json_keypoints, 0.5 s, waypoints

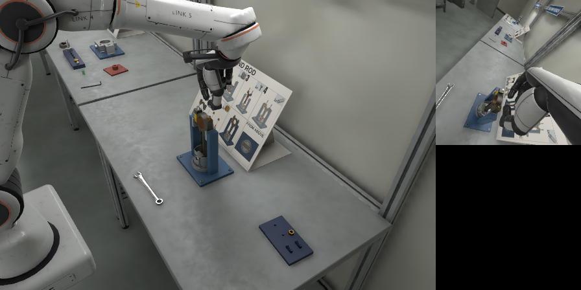R 636 46 264, -1 0 -100, 32 95 -1, 9, tips 24 45 155, 25 89 157, 9 62 105, -14 57 94, -30 55 85. Base. Camera 127 -633 778, 49 62 -62, 78 -62 0
{"arm": {"points": [637.2, 46.5, 383.6, 631.1, 32.6, 263.7, 640.4, 60.0, 263.5], "thumb": [24.3, 44.9, 155.0], "index": [24.7, 88.9, 156.9], "middle": [8.6, 61.5, 104.8], "ring": [-14.1, 57.1, 94.0], "little": [-30.0, 55.1, 84.8]}, "base": [0.0, 0.0, 0.000]}

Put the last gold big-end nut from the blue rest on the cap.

{"arm": {"points": [643.1, -121.4, 278.6, 631.1, -131.3, 158.7, 651.4, -110.6, 158.5], "thumb": [24.0, 44.6, 155.0], "index": [24.7, 89.0, 156.7], "middle": [8.3, 62.0, 104.8], "ring": [-14.0, 57.1, 93.6], "little": [-29.6, 55.1, 85.0]}}
